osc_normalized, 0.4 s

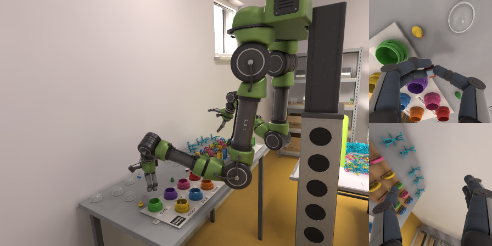R 515 -355 224, 86 -27 -43, 42 -12 90, 126, tips 0 -75 146, 12 74 147, -12 74 147. L 495 311 50, 0 0 -100, 84 -54 0, 5, tips 0 13 129, 12 -7 130, -12 -12 131. Base. Camera -166 953 532, 57 -80 -21, -82 -57 -6

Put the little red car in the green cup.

[0.000, 0.000, 0.000, 0.000, 0.000, 0.000, -1.00, 0.000, 0.000, 0.000, 0.000, 0.000, 0.000, 0.000, 0.000, 0.000, -0.275, 0.236, -0.005, -0.002, -0.001, -0.336, 1.00, 0.000, -0.006, -0.002, 0.000, 0.000, 0.000, 0.000, 0.006, -0.003, 0.000, 0.000, 0.000]
